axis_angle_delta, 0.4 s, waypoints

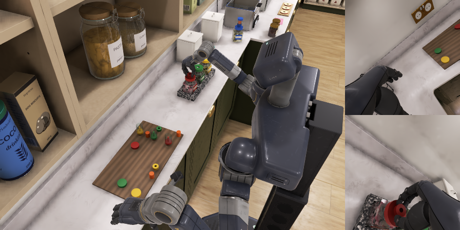R 527 -458 147, -6 -15 -99, 95 -32 0, 20, tips 14 28 124, 24 62 125, 6 64 125, -10 43 56, -22 41 51. L 299 457 259, 0 0 -100, -100 0 0, 96, tips 15 12 123, 21 -106 124, 4 -106 125, -13 -107 122, -28 -104 102. Base. Camera 37 760 1047, 32 -66 -68, -90 -44 0

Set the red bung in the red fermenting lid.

right position: -0.2 -0.4 -0.2; rotation: 0.95 -0.32 0.00 9.3; gripper: 0.5; thumb: 0.2 0.8 -0.2; index: -0.1 -0.6 -0.2; middle: 0.0 -0.3 -0.1; ring: 0.0 0.0 0.0; little: 0.1 -0.1 0.1
left position: 0.0 -0.1 0.0; rotation: 0.52 -0.85 -0.05 0.1
base: 0.0 0.0 0.0
